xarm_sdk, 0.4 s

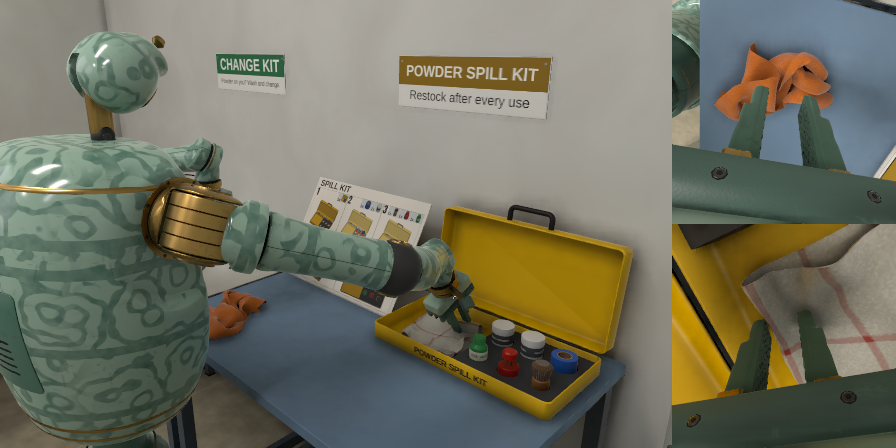R 664 -354 29, 48 -13 -87, -84 22 -49, 24. L 395 192 190, 0 1 -100, 99 -15 0, 26. Base. Camera -407 -864 653, 73 60 -31, 63 -78 -2
right.set_servo_cartesian([664.4, -353.7, 29.0, -150.4, -0.1, -104.6])
right.set_gripper_position(184)
left.set_servo_cartesian([395.2, 192.3, 190.4, -179.9, -0.5, 81.6])
left.set_gripper_position(202)
base.move(0.0, 0.0, 0.0)

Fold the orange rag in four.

right.set_servo_cartesian([646.6, -349.8, 75.3, -150.6, 0.0, -104.4])
right.set_gripper_position(187)
left.set_servo_cartesian([395.1, 192.2, 190.8, -179.9, -0.5, 81.6])
base.move(0.1, 0.2, 0.0)
